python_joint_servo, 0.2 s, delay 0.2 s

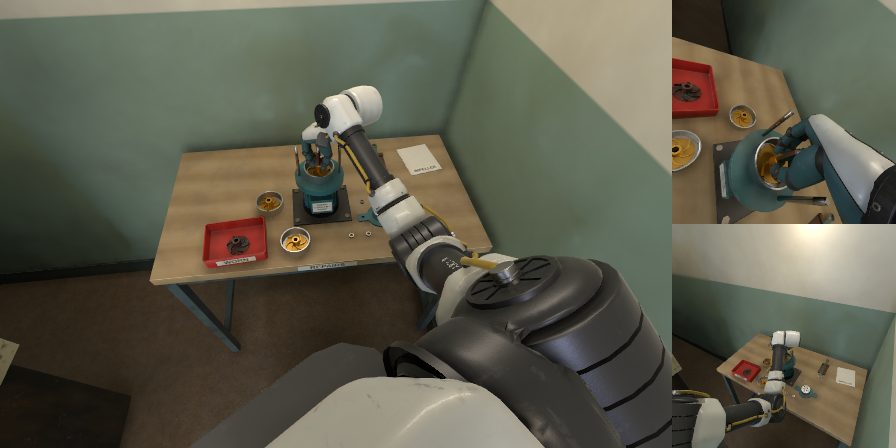R joints 29 26 84 37 -79 -20, 569 -367 172, 0 0 -100, 95 31 0, 13, tips 16 29 125, 24 56 125, 7 58 126, -10 42 56, -22 42 51. Torso joints 418. Base. Head -36 54. Camera 54 -48 732, 47 -35 -81, -59 -81 0
arm.servo_j([0.510, 0.446, 1.473, 0.645, -1.372, -0.342])
arm.gripper.move(0.013)
arm.move_thumb(0.016, 0.029, 0.125)
arm.move_index(0.024, 0.056, 0.125)
arm.move_middle(0.007, 0.058, 0.126)
arm.move_ring(-0.010, 0.042, 0.056)
arm.move_little(-0.022, 0.042, 0.051)
torso.move(0.418)
base.move(0.000, 0.000, 0.000)
head.move(-0.630, 0.934)

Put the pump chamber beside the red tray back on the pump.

arm.servo_j([0.590, 0.485, 1.574, 0.669, -1.532, -0.262])
arm.gripper.move(0.031)
arm.move_thumb(0.015, 0.024, 0.125)
arm.move_index(0.024, 0.070, 0.125)
arm.move_middle(0.007, 0.071, 0.125)
arm.move_ring(-0.010, 0.042, 0.061)
arm.move_little(-0.021, 0.039, 0.055)
